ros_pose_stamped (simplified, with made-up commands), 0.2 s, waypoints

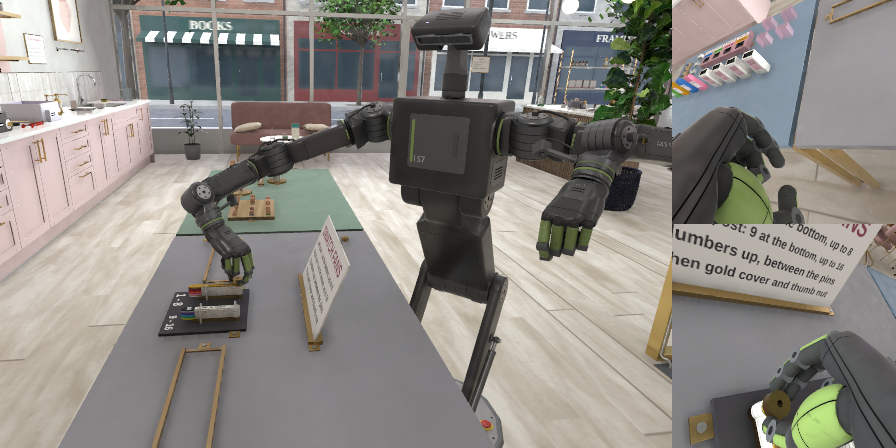R 519 -317 61, 0 1 -100, -8 100 1, 21, tips 15 28 124, 24 64 125, 6 64 125, -10 41 66, -21 39 59. L 430 371 266, 1 0 -100, -98 19 -1, 8, tips 17 -30 107, 18 -64 108, 7 -43 74, -10 -40 66, -22 -39 60. Base. Camera 1218 490 561, -77 -56 -32, -59 81 2
right_pose: {position: {x: 0.5188, y: -0.3174, z: 0.0614}, orientation: {x: -0.042, y: 0.999, z: 0.004, w: 0.001}}
right_gripper: {position: 0.0214}
right_thumb: {thumb_x: 0.0149, thumb_y: 0.0277, thumb_z: 0.1243}
right_index: {index_x: 0.0237, index_y: 0.0641, index_z: 0.1254}
right_middle: {middle_x: 0.0062, middle_y: 0.0641, middle_z: 0.1250}
right_ring: {ring_x: -0.0098, ring_y: 0.0405, ring_z: 0.0656}
right_little: {little_x: -0.0214, little_y: 0.0386, little_z: 0.0593}
left_pose: {position: {x: 0.4298, y: 0.3710, z: 0.2658}, orientation: {x: -0.634, y: 0.773, z: -0.001, w: 0.004}}
left_gripper: {position: 0.0085}
left_thumb: {thumb_x: 0.0172, thumb_y: -0.0300, thumb_z: 0.1065}
left_index: {index_x: 0.0176, index_y: -0.0637, index_z: 0.1080}
left_middle: {middle_x: 0.0067, middle_y: -0.0432, middle_z: 0.0735}
left_ring: {ring_x: -0.0101, ring_y: -0.0403, ring_z: 0.0662}
left_little: {little_x: -0.0216, little_y: -0.0391, little_z: 0.0598}
base: {forward: 0.0000, left: 0.0000, turn_left: 0.000}

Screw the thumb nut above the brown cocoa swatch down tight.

right_pose: {position: {x: 0.5167, y: -0.3175, z: 0.0613}, orientation: {x: -0.040, y: 0.999, z: 0.000, w: 0.001}}
right_gripper: {position: 0.0010}
right_thumb: {thumb_x: 0.0207, thumb_y: 0.0689, thumb_z: 0.1040}
right_index: {index_x: 0.0205, index_y: 0.0435, index_z: 0.1171}
right_middle: {middle_x: 0.0052, middle_y: 0.0451, middle_z: 0.1158}
right_ring: {ring_x: -0.0098, ring_y: 0.0405, ring_z: 0.0626}
right_little: {little_x: -0.0205, little_y: 0.0398, little_z: 0.0560}
left_pose: {position: {x: 0.4287, y: 0.3705, z: 0.2664}, orientation: {x: -0.633, y: 0.774, z: -0.001, w: 0.004}}
left_gripper: {position: 0.0078}
left_thumb: {thumb_x: 0.0172, thumb_y: -0.0301, thumb_z: 0.1067}
left_index: {index_x: 0.0175, index_y: -0.0636, index_z: 0.1079}
left_middle: {middle_x: 0.0066, middle_y: -0.0436, middle_z: 0.0732}
left_ring: {ring_x: -0.0101, ring_y: -0.0404, ring_z: 0.0662}
left_little: {little_x: -0.0210, little_y: -0.0396, little_z: 0.0593}
base: {forward: -0.0003, left: -0.0002, turn_left: -0.001}
